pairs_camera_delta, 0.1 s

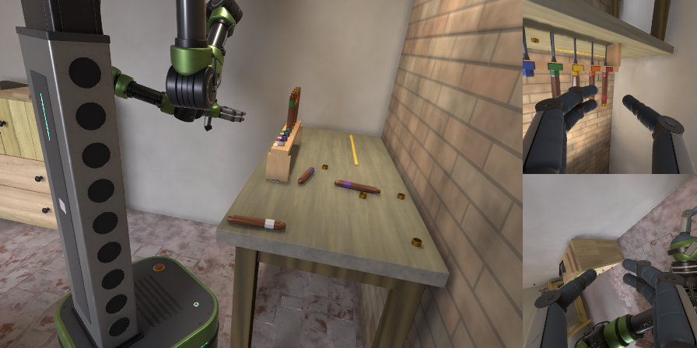R -238 -467 1124, -44 37 82, 53 85 -10, 36, tips 0 -27 146, 12 26 147, -12 26 146. L -89 -238 1244, 89 8 46, -38 -43 82, 35, tips 0 27 146, 12 -26 146, -12 -25 147. Base. Camera 1181, 8 -92 -39

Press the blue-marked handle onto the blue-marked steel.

R: position x=+19 y=+27 z=+3 rotation rx=+2.1 ry=+1.9 rz=-12.4 grip=-1 thumb thumb_x=+0 thumb_y=+0 thumb_z=+0 index index_x=+0 index_y=+0 index_z=-1 middle middle_x=+0 middle_y=+1 middle_z=+0 | L: position x=+0 y=+0 z=+0 grip=+1 thumb thumb_x=+0 thumb_y=+0 thumb_z=+0 index index_x=+0 index_y=+0 index_z=+0 middle middle_x=+0 middle_y=+0 middle_z=+0 | base forward=+0 left=+0 turn_left=+0.0
